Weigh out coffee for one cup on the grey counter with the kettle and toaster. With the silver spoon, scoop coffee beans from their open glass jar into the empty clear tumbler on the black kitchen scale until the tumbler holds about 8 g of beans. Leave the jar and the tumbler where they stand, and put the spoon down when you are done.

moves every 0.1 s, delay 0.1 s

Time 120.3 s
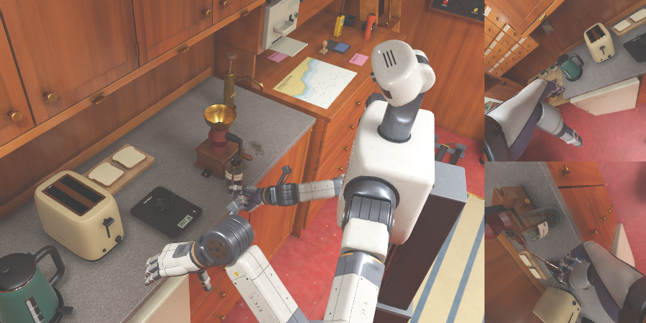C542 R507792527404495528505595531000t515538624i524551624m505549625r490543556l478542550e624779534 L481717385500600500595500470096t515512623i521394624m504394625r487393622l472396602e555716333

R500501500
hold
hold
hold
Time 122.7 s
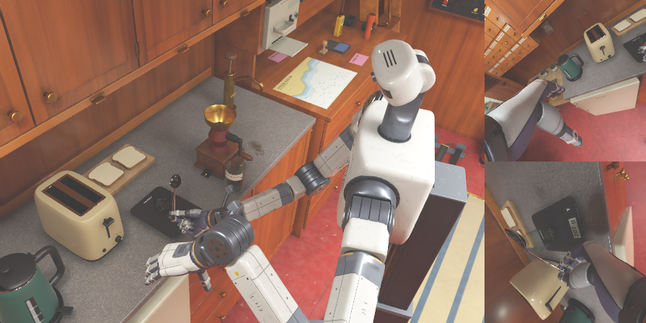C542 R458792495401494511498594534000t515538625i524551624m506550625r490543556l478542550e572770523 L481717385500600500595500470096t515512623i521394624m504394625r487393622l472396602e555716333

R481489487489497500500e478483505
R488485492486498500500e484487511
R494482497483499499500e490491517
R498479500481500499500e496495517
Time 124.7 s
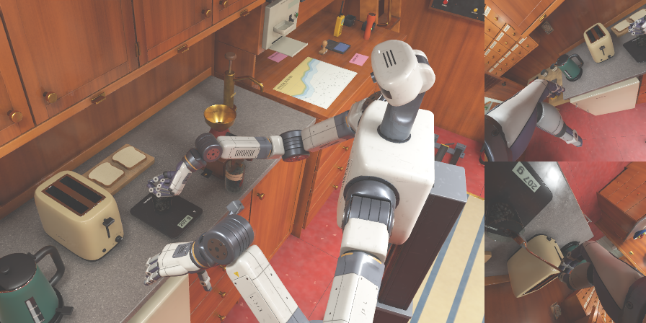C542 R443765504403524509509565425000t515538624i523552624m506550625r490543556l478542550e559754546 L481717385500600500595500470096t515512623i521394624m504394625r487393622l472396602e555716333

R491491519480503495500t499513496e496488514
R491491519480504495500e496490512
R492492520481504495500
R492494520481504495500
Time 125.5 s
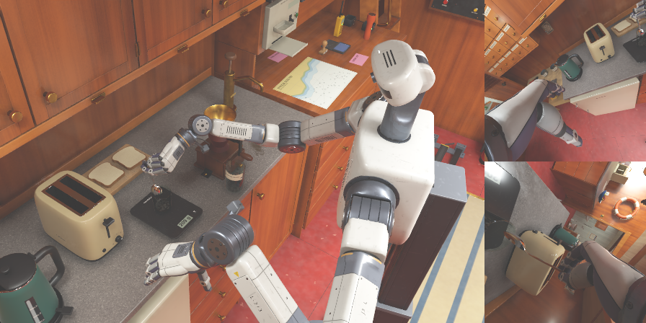C542 R437760519408540503505518402000t514538624i522551624m506550625r490543556l478542550e557749551 L481717385500600500595500470096t515512623i521394624m504394625r487393622l472396602e555716333

R495491519483505497500
R495491516485505497500
R496492511489504498500
R498494507493503498500
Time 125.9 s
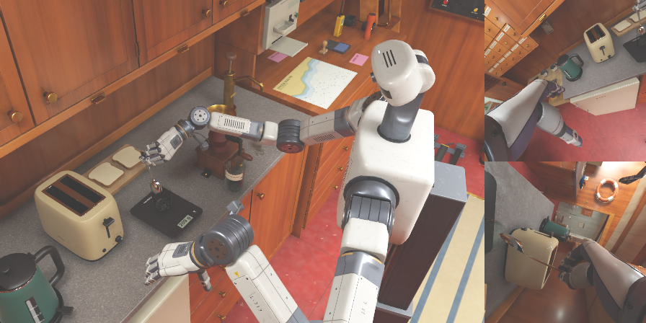C542 R435757526410544499499494400000t514538624i522551624m506550625r490543556l478542550e556748551 L481717385500600500595500470096t515512623i521394624m504394625r487393622l472396602e555716333

R499497504
R500499502
R500500501500500500500
hold
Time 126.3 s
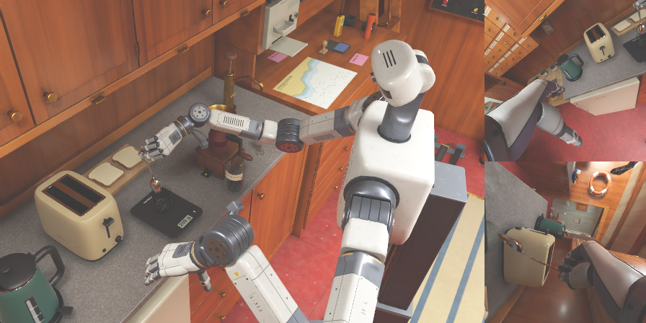C542 R434756528411546498496488401000t514538624i522551624m506550625r490543556l478542550e555748551 L481717385500600500595500470096t515512623i521394624m504394625r487393622l472396602e555716333

R500501500
hold
hold
hold
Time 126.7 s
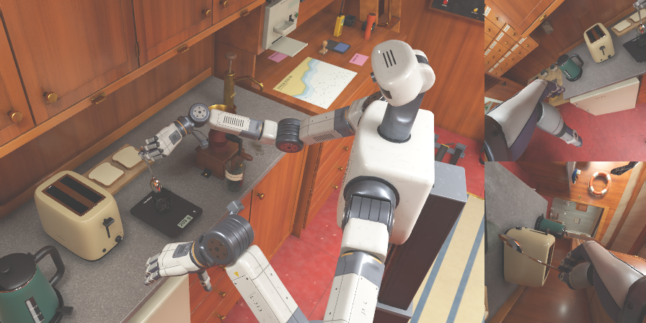C542 R434756528411546498496488401000t514538624i522551624m506550625r490543556l478542550e555748551 L481717385500600500595500470096t515512623i521394624m504394625r487393622l472396602e555716333

Rm500493496
hold
hold
Rt500513495m499494497
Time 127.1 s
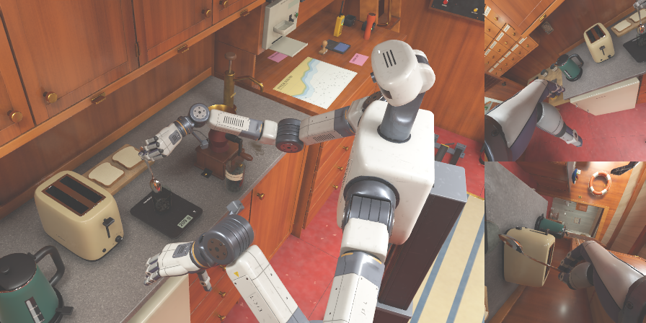C542 R434756528411546498496488401000t514538624i522551624m507550625r490543556l478542550e555748551 L481717385500600500595500470096t515512623i521394624m504394625r487393622l472396602e555716333

hold
hold
hold
R504489500503497500500
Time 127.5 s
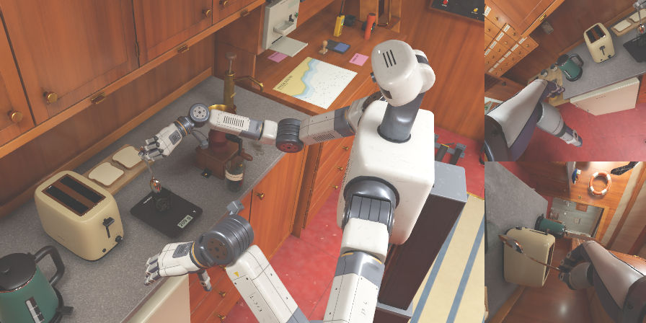C542 R434756528411546498496488401000t514538624i522551624m506550625r490543556l478542550e555748551 L481717385500600500595500470096t515512623i521394624m504394625r487393622l472396602e555716333

R508479501506495500500
R513478501510492500500
R516488501512489500500
R518496501514487500500
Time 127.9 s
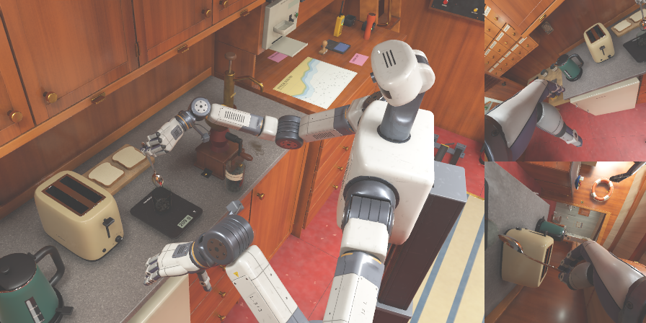C542 R436750528411546496502495400000t514538624i522551624m506550625r490543556l478542550e555746554 L481717385500600500595500470096t515512623i521394624m504394625r487393622l472396602e555716333

R519500501516486500500
R519502501516486500500
R519502501516487500500
R520504501516487500500
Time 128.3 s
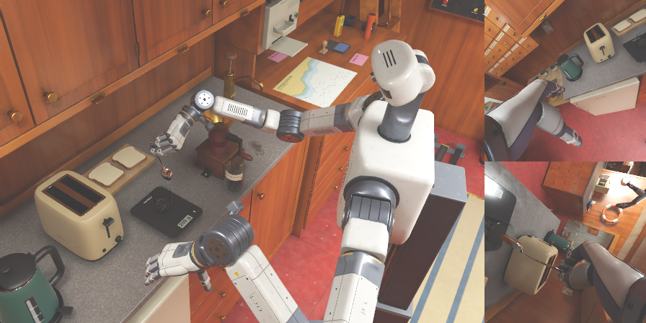C542 R444750528412547490519515403000t514538624i522551624m506550625r490543556l478542550e557743560 L481717385500600500595500470096t515512623i521394624m504394625r487393622l472396602e555716333

R520506501516486500500
R520511501516486500500
R519515501516486500500
R519520501516486500500
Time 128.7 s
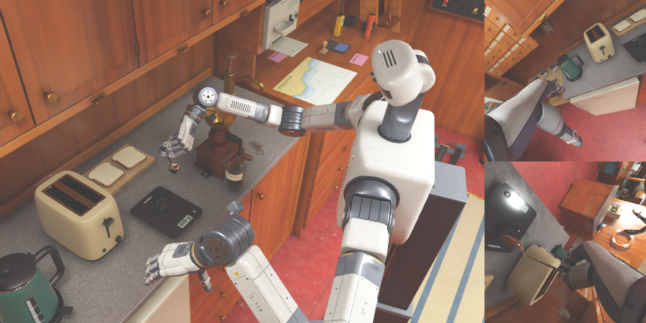C542 R451752528414549485535534413000t514538624i522551624m506550625r490543556l478542550e558741564 L481717385500600500595500470096t515512623i521394624m504394625r487393622l472396602e555716333

R519524501516486500500
R520526501516486500500t501513496i499494498
R520527500516487500500
R520527501516487500500
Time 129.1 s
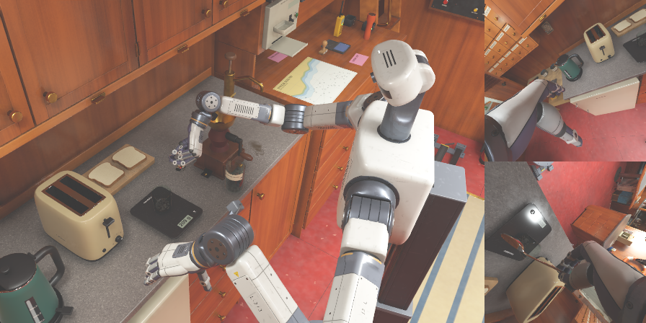C542 R459761528417552480549552430000t514538624i522551624m506550625r490543556l478542550e561742567 L481717385500600500595500470096t515512623i521394624m504394625r487393622l472396602e555716333

R519527500516487500500
R519526501516486500500
R519527501517486500500i499492496
R519526501516486501500
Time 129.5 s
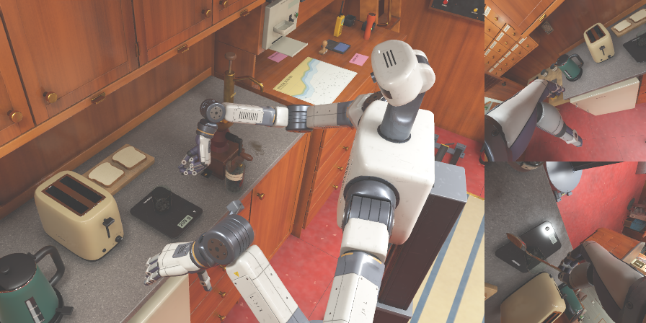C542 R467771529421556477560565452000t515539624i523552625m506550625r490543556l478542550e565743570 L481717385500600500595500470096t515512623i521394624m504394625r487393622l472396602e555716333

R520526500516487501500
R520526500516487500500
R520526500517487500500
R519526501516486500500
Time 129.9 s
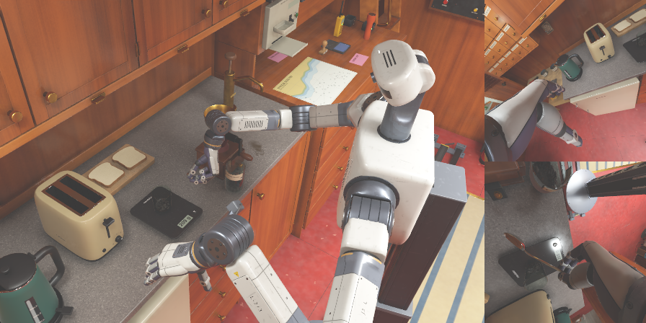C542 R474782529424561476565573479000t515538624i524551624m506550625r490543556l478542550e568744572 L481717385500600500595500470096t515512623i521394624m504394625r487393622l472396602e555716333

R519527500516486500500
R519527500516487500500
R520527500517487500500
R520527501517487500500
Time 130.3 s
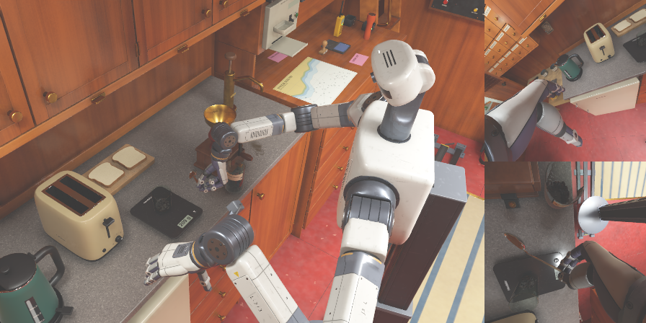C542 R482792529428565476566575507000t515538624i524551624m506550625r490543556l478542550e571745573 L481717385500600500595500470096t515512623i521394624m504394625r487393622l472396602e555716333

R519526500516487500500
R518526499514488500500
R515524499513489500500
R512524500510492500500
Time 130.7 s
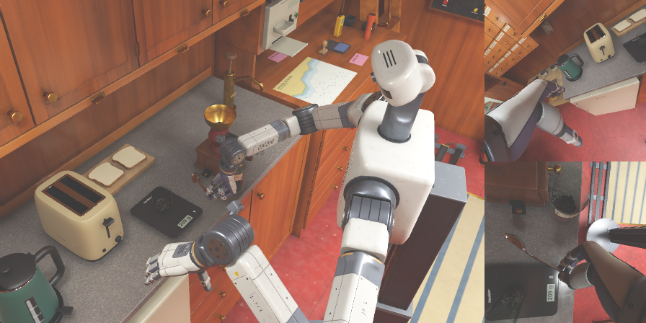C542 R489802529432570478562571533000t515538624i524551624m506550625r490543556l478542550e573746574 L481717385500600500595500470096t515512623i521394624m504394625r487393622l472396602e555716333

R508521500507494500500
R504520500
R501518500
R501516500
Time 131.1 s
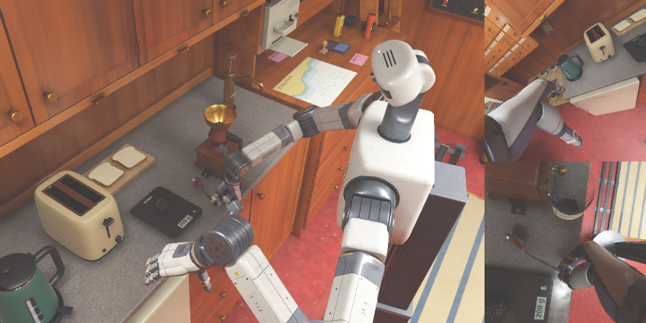C542 R493811529434572479559567546000t515538624i524551624m506550625r490543556l478542550e574748573 L481717385500600500595500470096t515512623i521394624m504394625r487393622l472396602e555716333

R501513500
R500510500
R500507500
hold
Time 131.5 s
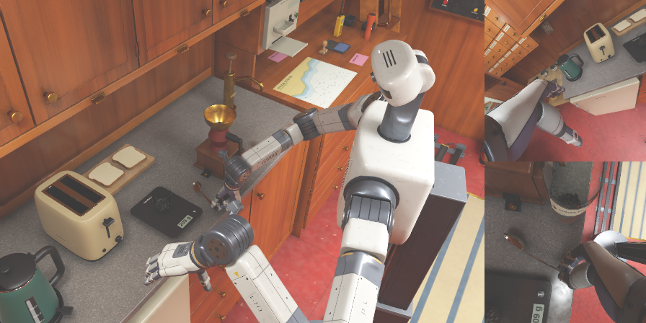C542 R493816529434572479559567545000t515538624i524551624m506550625r490543556l478542550e574750571 L481717385500600500595500470096t515512623i521394624m504394625r487393622l472396602e555716333

hold
hold
Rt501510497i498494498m500496498
Rt500503499i499498499m500499499
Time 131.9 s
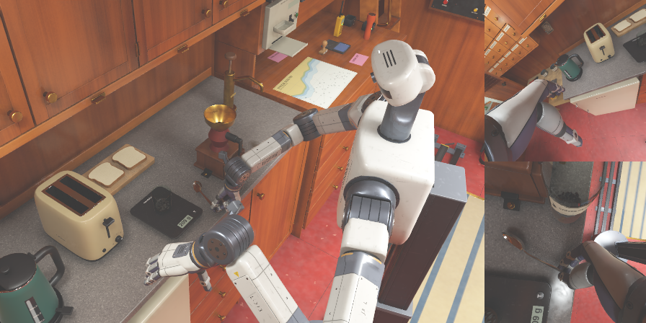C542 R493817529434572480559567545000t515538624i524551624m506550625r490543556l478542550e574750571 L481717385500600500595500470096t515512623i521394624m504394625r487393622l472396602e555716333

Rt500499500i500501500m500501500
Rt500497500i501503500m500503500
Rt500495500i501505500m500505500
Rt500493500i501509501m500510500r500498503l500499503
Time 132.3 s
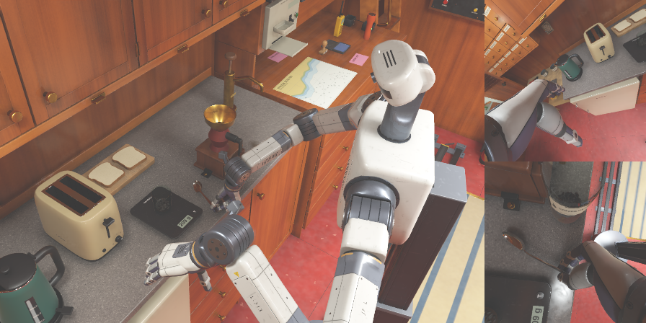C542 R493817529434572480559567545001t515536625i524553625m506552625r490543556l478542550e574750571 L481717385500600500595500470096t515512623i521394624m504394625r487393622l472396602e555716333

Rt500495499i500509500r500499503
Rt500499500i499505501m500509501r500498507l501498506
Ri499501500m500508502r500500504l501499503
Rm500509502r500500504l500500502
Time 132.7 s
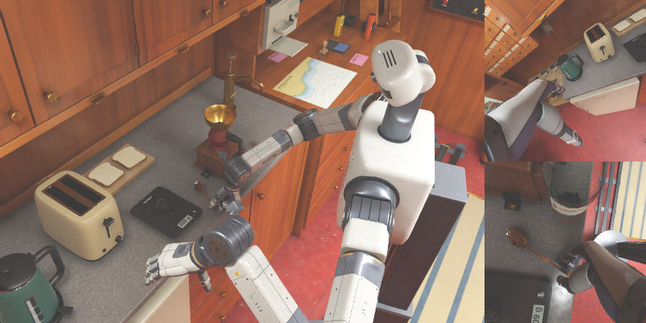C542 R493817529434572480559567545014t515531624i524562625m506556624r490542560l478540554e574750571 L481717385500600500595500470096t515512623i521394624m504394625r487393622l472396602e555716333

R501502501501500499500m500510502r500500502l500500502
R503501501504500494500i500501500m500511503
R505499503507500488500i500501500m500511503r500500502
R507497503509500484500m500511503r500500502l500500502
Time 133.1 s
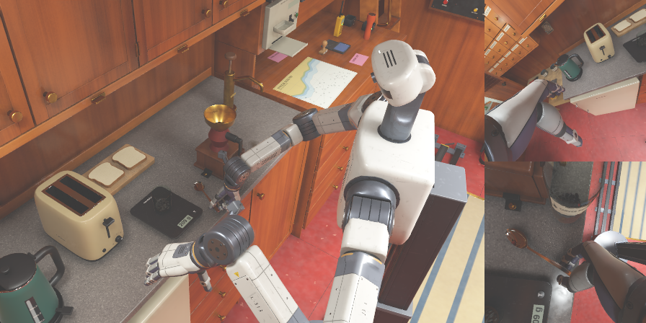C542 R493817529435574481560565547013t515532625i524562625m506559623r490541564l478540557e573750571 L481717385500600500595500470096t515512623i521394624m504394625r487393622l472396602e555716333

R507494504509500483500m500508502e477489490
R505483502506500488500r500499501e480483498
R503471500t500493500i500506500m500504500e485476508
R504460495t500492500i500507500m500502499l501499501e487470514
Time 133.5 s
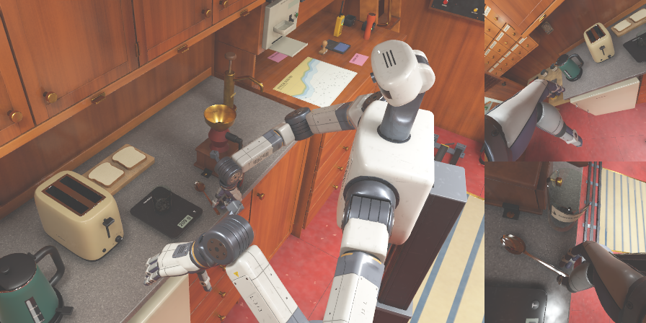C542 R496814531451587489571547553019t515532625i524562625m506570626r490541566l478540559e565746568 L480717385500600500595500470096t515512623i521394624m504394625r487393622l472396602e555716333

R506455492t500494500m500499499e488469514
R509452489499500502500t500485499i500514500m500510499e490467515
R513451486498500503500t500483499i500517500m500514499e496472515
R519451484496500507500t500485500m500514500e505479518
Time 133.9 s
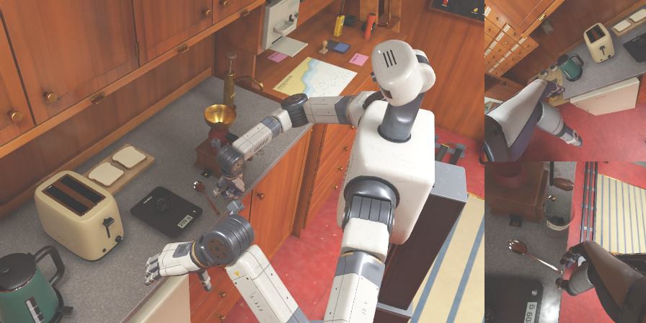C542 R498798528451587490571547553033t515523625i524571625m506572626r490540566l479539560e561734573 L481717385500600500595500470096t515512623i521394624m504394625r487393622l472396602e555716333

R524454483494500510500
R526458484493500512500
R525462485493500512500
R520471489495500510500
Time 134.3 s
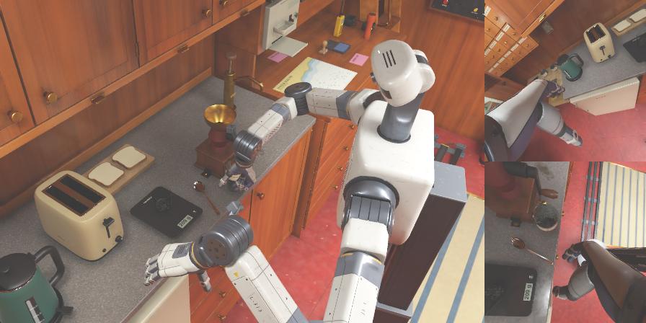C542 R506780522441579484565558549062t515508625i524585625m506586626r490540566l479539560e564728580 L481717385500600500595500470096t515512623i521394624m504394625r487393622l472396602e555716333

R513481492496500507500
R506491495
hold
hold
